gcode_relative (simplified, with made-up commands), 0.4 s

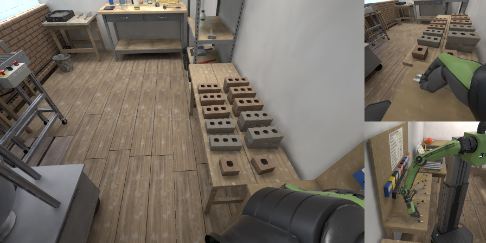R 98 -527 865, 15 54 -83, 88 -46 -14, 3, tips 15 34 125, 17 59 126, 6 45 63, -10 43 55. Base. Head -34 46. Camera 116 -46 1624, 58 -39 -72, -56 -83 0

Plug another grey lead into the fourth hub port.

G91 G1 X27.3 Y-25.6 Z2.1 A0.7 B8.4 C-13.1 S0.0
